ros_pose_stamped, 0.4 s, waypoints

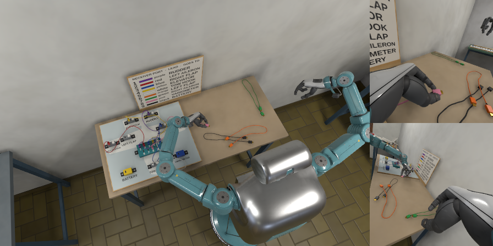R 464 -394 243, -3 31 -95, 76 63 18, 14, tips 15 26 124, 16 67 125, 6 43 74. L 552 122 67, -48 -59 -65, -79 61 3, 4, tips 15 -33 125, 16 -59 126, 6 -44 64. Base. Camera 18 424 1356, 41 -13 -90, -34 -94 -2
right_pose: {position: {x: 0.4643, y: -0.3938, z: 0.2429}, orientation: {x: -0.409, y: -0.899, z: -0.136, w: 0.081}}
right_gripper: {position: 0.0143}
right_thumb: {thumb_x: 0.0153, thumb_y: 0.0262, thumb_z: 0.1241}
right_index: {index_x: 0.0155, index_y: 0.0675, index_z: 0.1252}
right_middle: {middle_x: 0.0063, middle_y: 0.0434, middle_z: 0.0743}
left_pose: {position: {x: 0.5523, y: 0.1218, z: 0.0669}, orientation: {x: 0.409, y: -0.812, z: 0.171, w: 0.379}}
left_gripper: {position: 0.0040}
left_thumb: {thumb_x: 0.0154, thumb_y: -0.0326, thumb_z: 0.1245}
left_index: {index_x: 0.0164, index_y: -0.0587, index_z: 0.1260}
left_middle: {middle_x: 0.0064, middle_y: -0.0445, middle_z: 0.0636}
base: {forward: 0.0000, left: 0.0000, turn_left: 0.000}

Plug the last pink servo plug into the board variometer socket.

right_pose: {position: {x: 0.4645, y: -0.3936, z: 0.2430}, orientation: {x: -0.409, y: -0.899, z: -0.136, w: 0.081}}
right_gripper: {position: 0.0144}
right_thumb: {thumb_x: 0.0155, thumb_y: 0.0261, thumb_z: 0.1242}
right_index: {index_x: 0.0154, index_y: 0.0674, index_z: 0.1252}
right_middle: {middle_x: 0.0062, middle_y: 0.0434, middle_z: 0.0739}
left_pose: {position: {x: 0.5473, y: 0.1742, z: 0.1030}, orientation: {x: 0.484, y: -0.824, z: 0.099, w: 0.279}}
left_gripper: {position: 0.0000}
left_thumb: {thumb_x: 0.0175, thumb_y: -0.0468, thumb_z: 0.1204}
left_index: {index_x: 0.0183, index_y: -0.0457, index_z: 0.1220}
left_middle: {middle_x: 0.0063, middle_y: -0.0447, middle_z: 0.0634}
base: {forward: -0.0001, left: -0.0002, turn_left: 0.000}
